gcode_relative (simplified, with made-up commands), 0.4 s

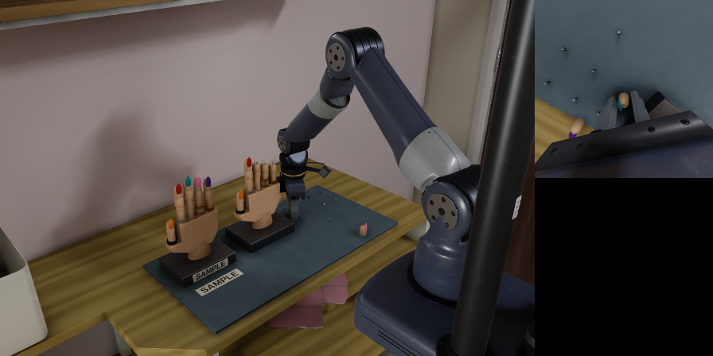R 575 -63 28, 1 0 -100, -83 56 0, 27. Base. Camera -308 746 745, 69 -56 -45, -64 -77 -3

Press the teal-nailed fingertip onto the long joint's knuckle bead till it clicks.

G91 G1 X0.8 Y0.1 Z-0.3 A0.0 B0.0 C0.0 S0.0
